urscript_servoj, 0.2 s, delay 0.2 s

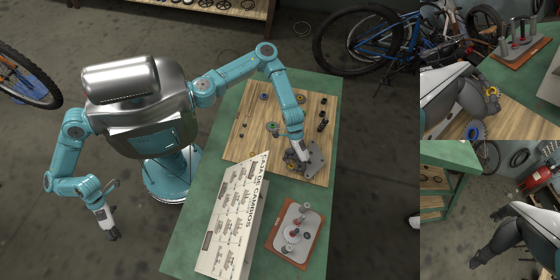R joints 31 42 -23 144 31 -107 48, 425 -226 17, -10 0 -100, 100 0 -10, 96, tips 15 -12 123, 21 106 124, 4 106 125. L joints 101 115 -98 117 79 -37 42, 415 520 54, 16 -31 -94, -88 -48 0, 8, tips 18 -30 107, 18 -62 108, 6 -45 63. Torso joints 170. Base. Camera 741 138 1026, -49 8 -87, 26 96 -6
servoj([0.5425, 0.7290, -0.3930, 2.5091, 0.5388, -1.8644, 0.8295]) # right
rq_move(0) # right
set_thumb([0.015, -0.012, 0.123]) # right
set_index([0.021, 0.106, 0.124]) # right
set_middle([0.004, 0.106, 0.125]) # right
servoj([1.7580, 2.0038, -1.7149, 2.0460, 1.3806, -0.6539, 0.7330]) # left
rq_move(233) # left
set_thumb([0.018, -0.030, 0.107]) # left
set_index([0.018, -0.062, 0.108]) # left
set_middle([0.006, -0.045, 0.063]) # left
set_torso([0.170])
set_base([0.000, 0.000, 0.0000])

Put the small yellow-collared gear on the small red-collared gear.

servoj([1.7730, 1.7684, -1.5452, 1.8248, 1.4669, -0.8301, 0.7156]) # left
rq_move(255) # left
set_thumb([0.020, -0.049, 0.097]) # left
set_index([0.022, -0.044, 0.097]) # left
set_middle([0.006, -0.044, 0.064]) # left
